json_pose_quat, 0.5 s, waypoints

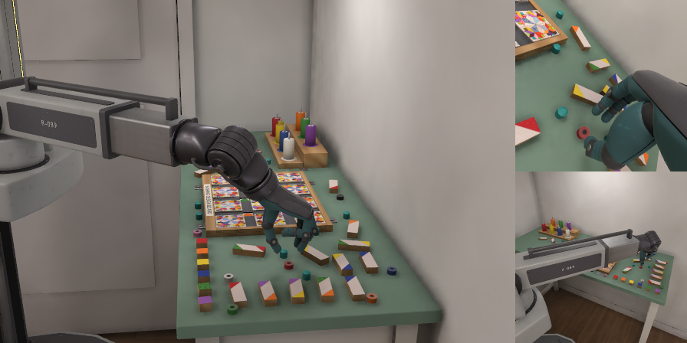R 705 -167 49, 0 0 -100, 89 46 0, 29, tips 15 25 122, 24 69 123, 6 69 123, -9 32 79, -18 32 70. Base. Camera 814 -1173 557, -16 93 -34, 99 17 0
{"arm": {"position": [0.705, -0.167, 0.049], "rotation": [0.002, 0.522, 0.853, -0.001], "gripper": 0.029, "thumb": [0.015, 0.025, 0.122], "index": [0.024, 0.069, 0.123], "middle": [0.006, 0.069, 0.123], "ring": [-0.009, 0.032, 0.079], "little": [-0.018, 0.032, 0.070]}, "base": [0.000, 0.000, 0.000]}

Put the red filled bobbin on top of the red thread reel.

{"arm": {"position": [0.706, -0.167, 0.026], "rotation": [0.000, 0.523, 0.852, -0.003], "gripper": 0.028, "thumb": [0.015, 0.026, 0.121], "ring": [-0.009, 0.032, 0.078], "little": [-0.018, 0.032, 0.071]}}
